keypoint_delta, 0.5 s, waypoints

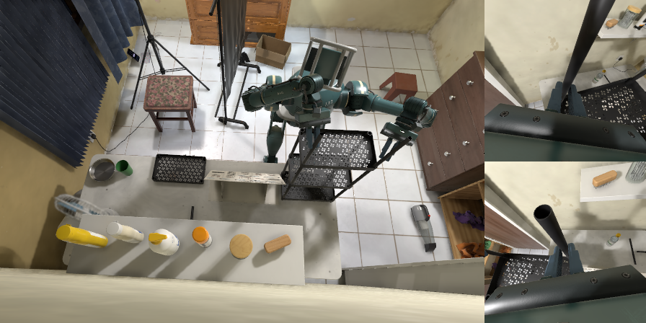R 269 864 434, 14 70 -70, -98 -1 -21, 13. L 562 939 420, -41 54 -74, -87 0 49, 13. Base. Camera 1582, 2 92 39, 100 -2 0

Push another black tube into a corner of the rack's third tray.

R500502499487502500512502505 L500503500511500494489500506 B500500500
